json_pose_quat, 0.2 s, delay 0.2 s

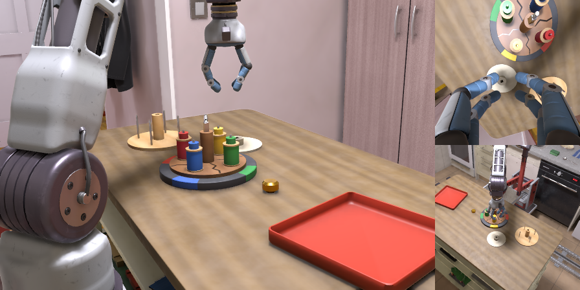R 763 335 172, 1 1 -100, -92 40 0, 27, tips 18 -21 147, 18 21 146, -18 21 147, -18 -21 147. Base. Camera 251 -664 373, 42 86 -30, 89 -44 -4
{"arm": {"position": [0.763, 0.335, 0.172], "rotation": [0.006, -0.547, 0.837, 0.004], "gripper": 0.027, "thumb": [0.018, -0.021, 0.147], "index": [0.018, 0.021, 0.146], "middle": [-0.018, 0.021, 0.147], "ring": [-0.018, -0.021, 0.147]}, "base": [0.000, 0.000, 0.000]}

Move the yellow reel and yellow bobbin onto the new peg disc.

{"arm": {"position": [0.715, 0.286, 0.158], "rotation": [0.002, -0.465, 0.885, 0.002], "gripper": 0.029, "thumb": [0.018, -0.022, 0.147], "index": [0.018, 0.023, 0.147], "middle": [-0.018, 0.022, 0.147], "ring": [-0.018, -0.022, 0.147]}}
